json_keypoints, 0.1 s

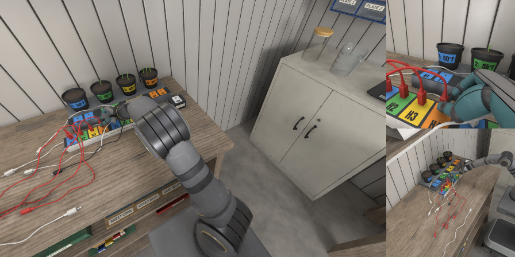R 616 196 52, 10 66 -74, 99 0 13, 0, tips 18 33 103, 13 50 106, 6 38 53. Base. Head -30 49. Camera 6 118 571, 57 -33 -75, -51 -86 0
{"arm": {"points": [604.1, 117.1, 141.0, 606.1, 196.3, 50.3, 625.9, 196.3, 52.9], "thumb": [17.8, 33.1, 103.2], "index": [13.1, 49.8, 105.7], "middle": [5.6, 37.8, 52.6]}, "base": [0.0, 0.0, 0.000], "head": [-0.532, 0.849]}

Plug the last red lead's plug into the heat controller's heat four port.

{"arm": {"points": [603.7, 119.0, 131.9, 604.3, 197.6, 40.7, 624.2, 197.7, 43.1], "thumb": [17.6, 64.2, 84.4], "index": [21.3, 14.5, 83.4], "middle": [5.6, 37.9, 52.6]}, "base": [0.0, -0.1, 0.000]}
